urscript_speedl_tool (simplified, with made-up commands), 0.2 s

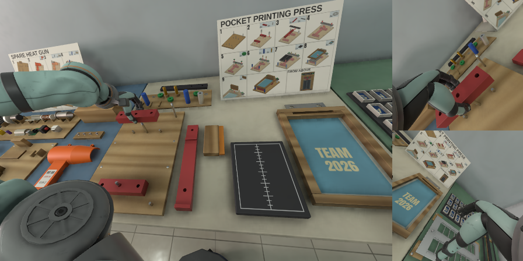R 461 167 91, 0 100 0, 26 0 96, 81, tips 13 -10 103, 18 89 104, 3 90 105. L -249 300 381, 0 100 1, -9 1 -100, 31, tips 13 -16 104, 20 -60 105, 5 -60 105. Base. Head 36 35. Camera 1252, -11 72 68, 99 15 0

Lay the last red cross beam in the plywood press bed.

right: speedl(in_tool([0.000, 0.002, 0.001, 0.00, 0.00, 0.00]), a=5)
right: rq_move(0)
right: set_thumb([0.000, 0.000, 0.000])
right: set_index([0.000, 0.000, 0.000])
right: set_middle([0.000, 0.000, 0.000])
left: speedl(in_tool([-0.010, 0.000, 0.045, 0.01, 0.02, -0.03]), a=5)
left: rq_move(202)
left: set_thumb([0.000, 0.000, 0.000])
left: set_index([0.000, 0.000, 0.000])
left: set_middle([0.000, 0.000, 0.000])
set_base([0.000, 0.000, 0.00])
set_head([0.00, 0.00])
